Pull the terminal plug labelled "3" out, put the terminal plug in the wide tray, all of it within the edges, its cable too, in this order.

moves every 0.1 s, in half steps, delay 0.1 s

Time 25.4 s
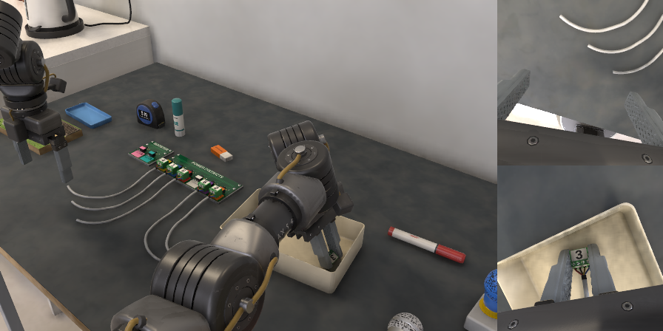C533 R538653407531594485431510428020e492606348 L406633449500600500584500446110e351551421

hold
hold
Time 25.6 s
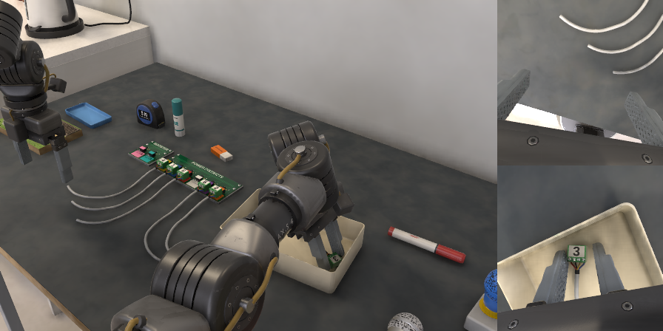C533 R538653407531594485431510428031e492606348 L406633449500600500584500446110e351551421

hold
Re499520498
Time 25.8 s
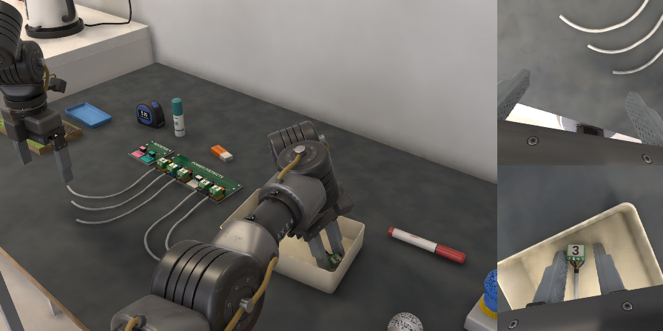C533 R538653407531594485431510428031e492606348 L406633449500600500584500446110e351551421

Re498540497
Re493546497
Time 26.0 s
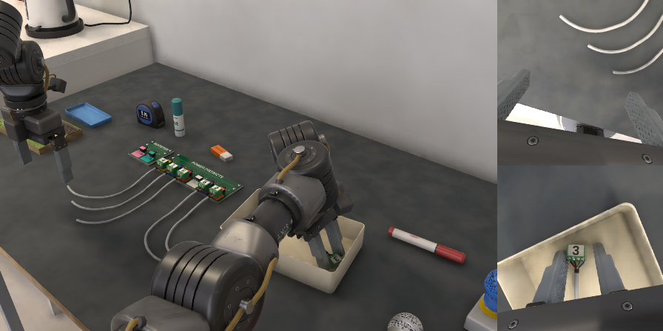C533 R538653407531594485431510428031e492610348 L406633449500600500584500446110e351551421

Re492540498
Re493534497
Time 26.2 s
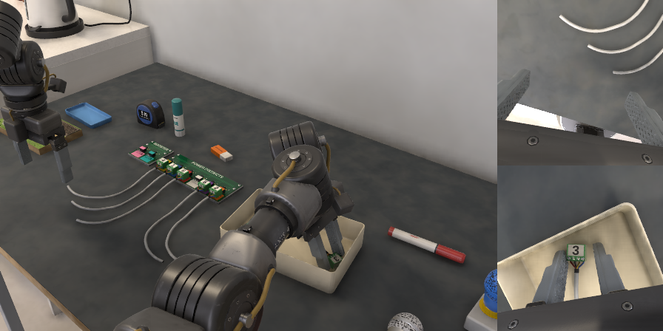C533 R538653407530594485431510428031e491614347 L406632449500600500584500446110e351551421

Re495530496
hold
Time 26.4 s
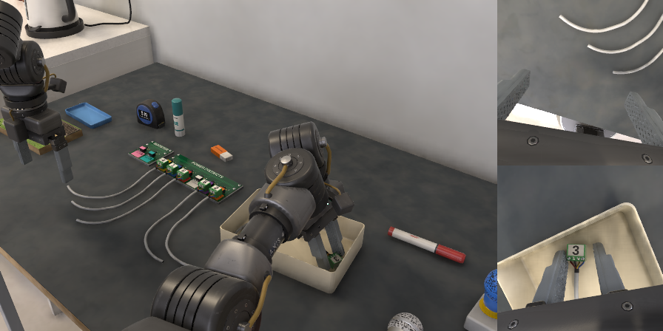C533 R538653407530594485431510428031e490618347 L406632449500600500584500446110e351551421

Re496514498
hold
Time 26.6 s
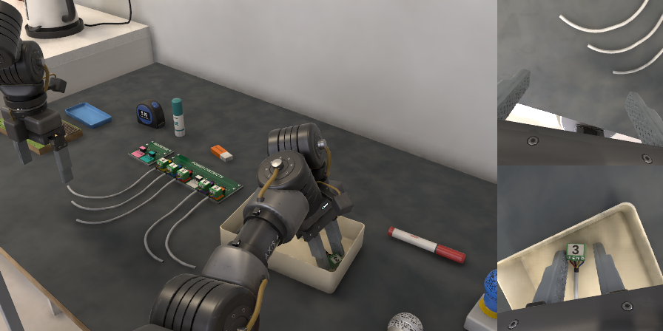C533 R538653407530594485431510428031e490619347 L406633449500600500584500446110e351551421

hold
Re492500506
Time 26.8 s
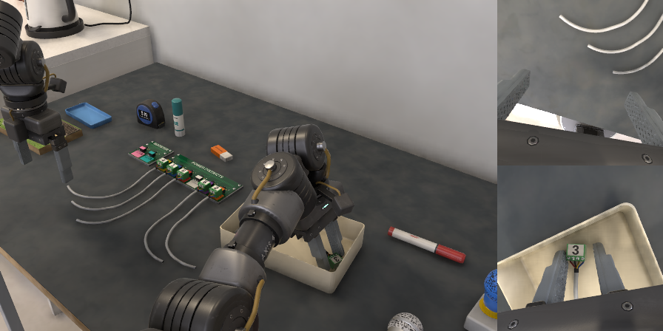C533 R538653407530594485431510428031e490619347 L406633449500600500584500446110e351551421

hold
Re486490512
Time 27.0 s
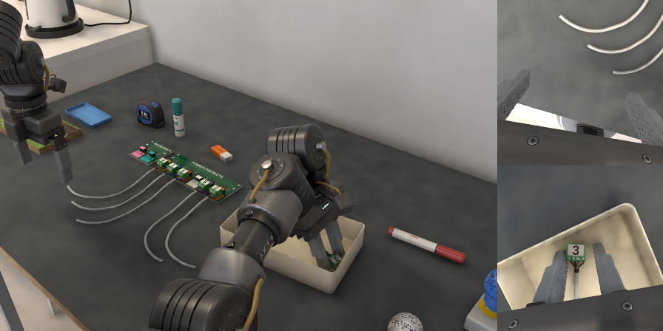C533 R538653407530594485431510428031e489619347 L406632449500600500584500446110e351551421

Re484482516
Re481476518
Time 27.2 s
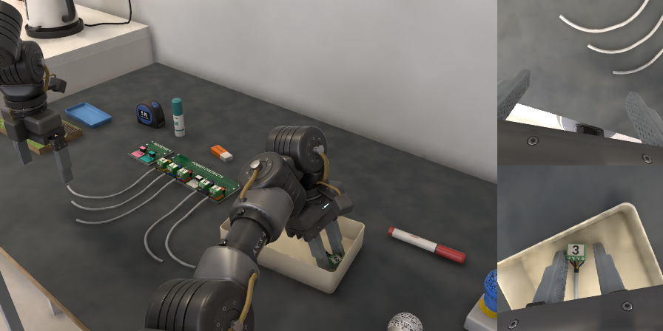C533 R538653407530594485431510428031e487618349 L406633449500600500584500446110e351551421

Re478470520
Re474464523
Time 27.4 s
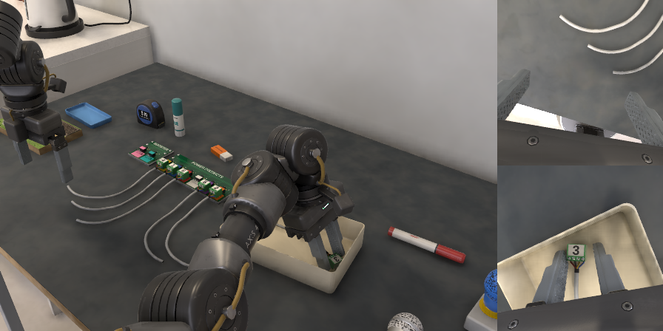C533 R538653407530594485431510428031e485614351 L406632449500600500584500446110e351551421

Re470458523
R498492501e471452522
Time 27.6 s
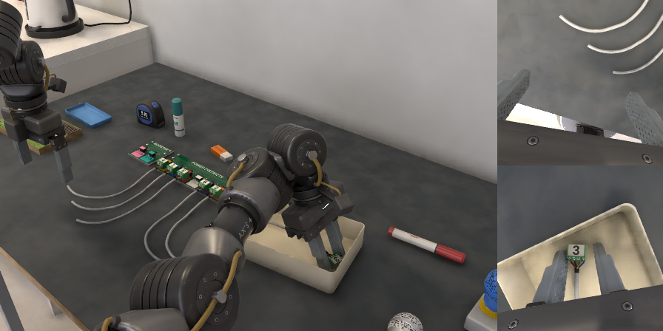C533 R538653407530594485432510428031e482610354 L406633449500600500584500446110e351551421

R497476499e484458516
R499454498
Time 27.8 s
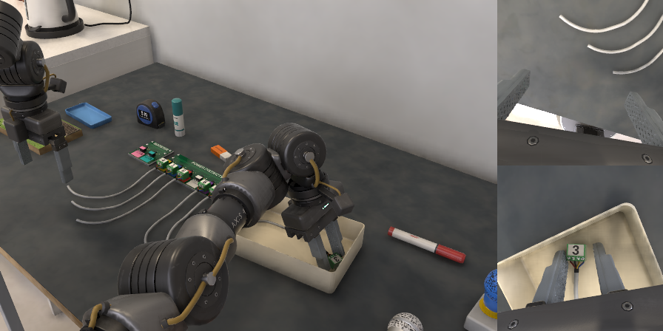C533 R538652407530594485431510428031e480605355 L406633449500600500584500446110e351551421

R500428500
R501408497
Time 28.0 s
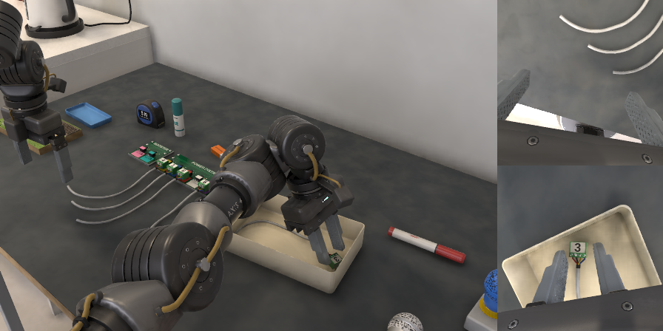C533 R538646407530594485432510428031e480601356 L406633449500600500584500446110e351551421

R498398487
R498402472
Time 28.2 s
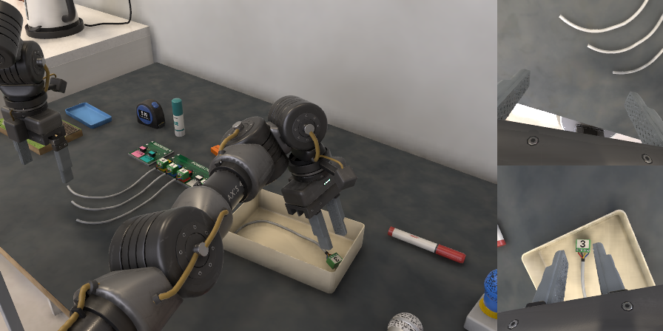C533 R538636407531594485432511428031e480594356 L406633449500600500584500446110e351551421

R498412458
R498428448
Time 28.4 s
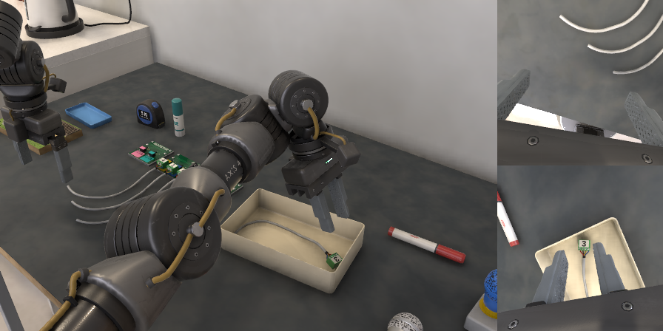C533 R538626403531594485432511428031e479588355 L406633449500600500584500446110e351551421

R497452453
R497472468
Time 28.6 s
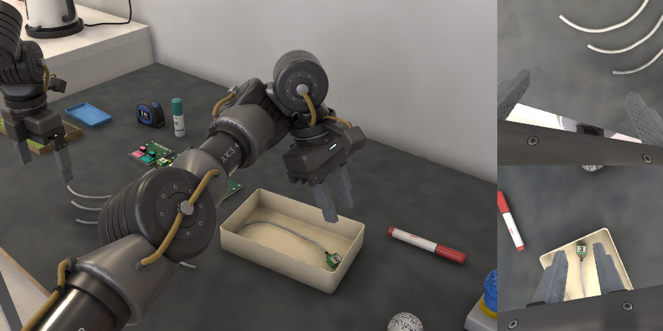C533 R538619398531594485432511428031e477583356 L406633449500600500584500446110e351551421

R500490486
R501498494
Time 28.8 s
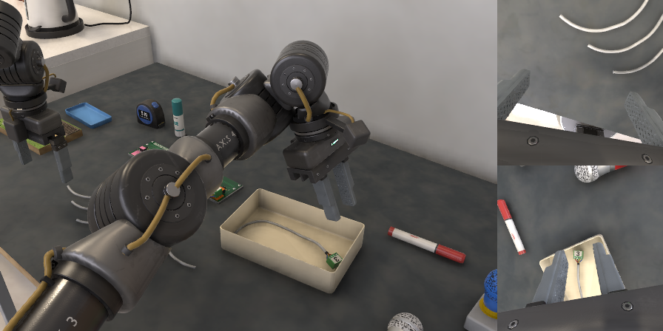C533 R538616395531594485432511428031e476581356 L406632449500600500584500446110e351551421

hold
hold
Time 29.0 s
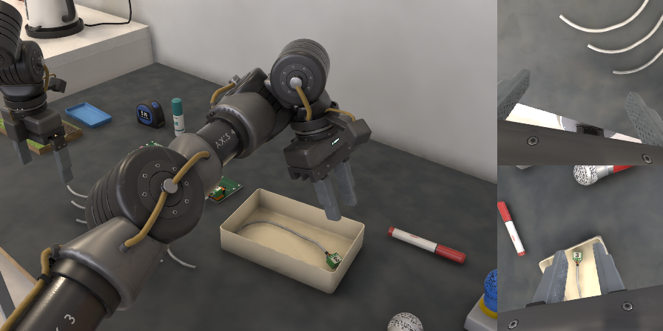C533 R538616395531594485432511428031e476581356 L406633449500600500584500446110e351551421

hold
hold
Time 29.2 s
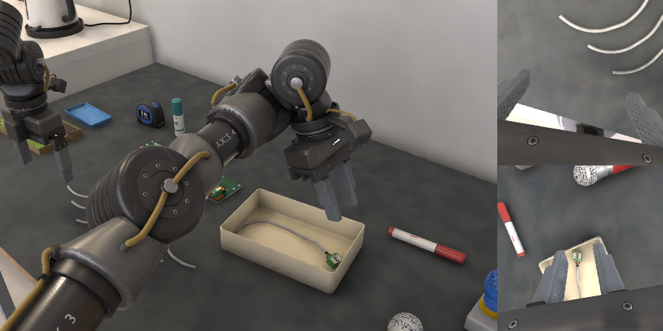C533 R538616395531594485432510428031e476581356 L406633449500600500584500446110e351551421

hold
hold
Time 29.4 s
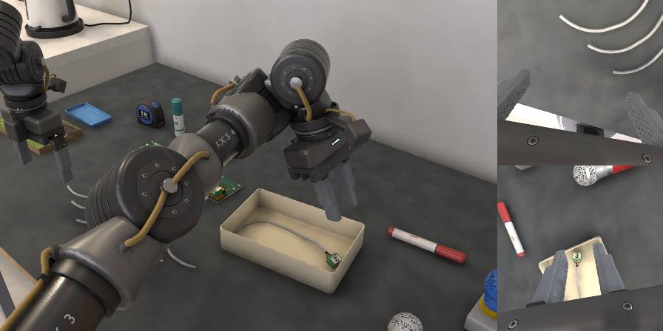C533 R538616395531594485432510428031e476581356 L406633449500600500584500446110e351551421

hold
hold
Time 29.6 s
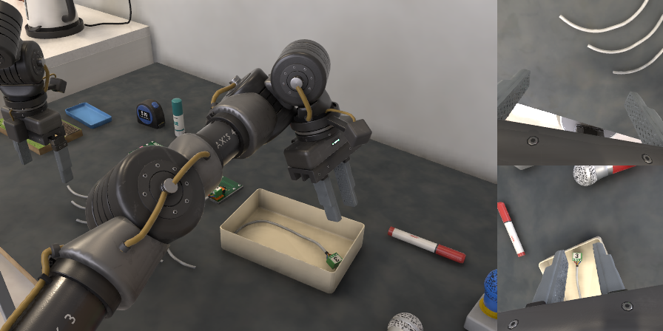C533 R538616395531594485431510428031e476581356 L406633449500600500584500446110e351551421

hold
hold
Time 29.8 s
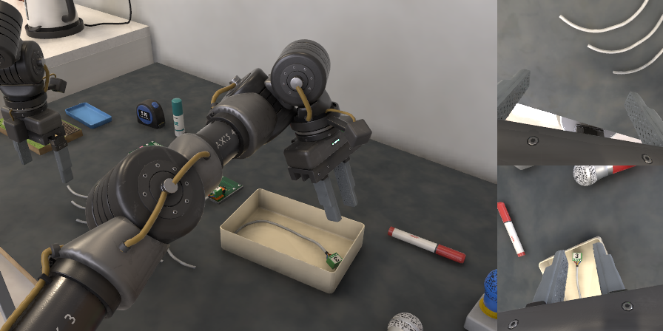C533 R538616395531594485431510428031e476581356 L406633449500600500584500446110e351551421

done
